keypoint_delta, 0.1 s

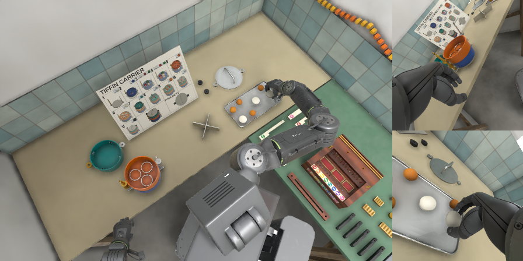R 376 1171 674, 0 100 0, -45 0 89, 35, tips 12 15 104, 20 62 105, 5 63 105, -8 34 51, -18 33 46. L -253 1095 23, 0 100 0, 11 0 -99, 24, tips 13 -21 104, 18 -58 105, 3 -58 105, -10 -58 102, -23 -59 92. Base. Camera 2026, 0 93 37, 100 0 0

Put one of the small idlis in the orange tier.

R474456483499500516502500483t501509498i499496499m500496499r500500498l500500498 L500500500t501500500i500501500l500500500 B500500500
